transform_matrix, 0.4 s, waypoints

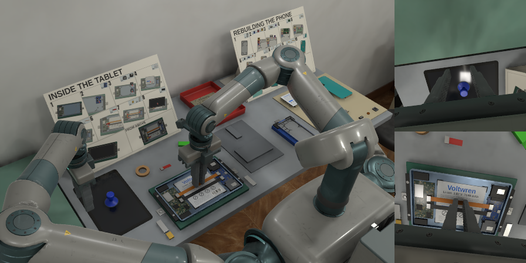R 473 35 35, 0 0 -100, 0 -100 0, 13. L 581 373 70, 0 0 -100, 100 0 0, 50. Camera -208 574 1022, 59 -46 -66, -59 -81 3
right matrix: 1.000 0.003 0.001 0.473 0.003 -1.000 0.001 0.035 0.001 -0.001 -1.000 0.035; gripper: 0.013
left matrix: -0.002 1.000 -0.005 0.581 1.000 0.002 0.005 0.373 0.005 -0.005 -1.000 0.070; gripper: 0.050

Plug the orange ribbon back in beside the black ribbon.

right matrix: 1.000 0.003 0.000 0.473 0.003 -1.000 0.001 0.034 0.001 -0.001 -1.000 0.021
left matrix: -0.001 1.000 -0.004 0.581 1.000 0.001 0.005 0.373 0.005 -0.004 -1.000 0.070
